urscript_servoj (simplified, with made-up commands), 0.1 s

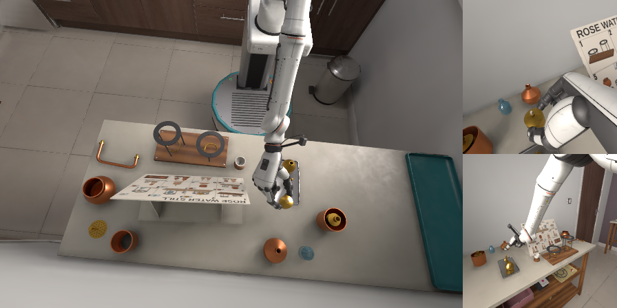R joints 3 51 93 -3 -27 74, 870 35 108, 51 54 -67, 74 -67 2, 24, tips 21 35 177, 22 99 178, 9 63 90, -14 59 81, -31 59 73. Torso joints 570. Base. Camera 1019 -199 940, -36 3 -93, -3 100 5
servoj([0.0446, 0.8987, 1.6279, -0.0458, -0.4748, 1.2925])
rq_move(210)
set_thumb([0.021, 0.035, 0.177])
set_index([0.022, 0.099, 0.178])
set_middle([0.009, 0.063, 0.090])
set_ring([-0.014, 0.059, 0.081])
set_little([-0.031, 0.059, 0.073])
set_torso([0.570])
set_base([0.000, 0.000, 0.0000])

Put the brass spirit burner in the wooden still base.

servoj([0.0680, 0.8175, 1.8011, 0.1201, -0.5889, 1.2354])
rq_move(237)
set_thumb([0.022, 0.048, 0.174])
set_index([0.023, 0.086, 0.175])
set_middle([0.009, 0.064, 0.089])
set_ring([-0.014, 0.061, 0.079])
set_little([-0.031, 0.059, 0.072])
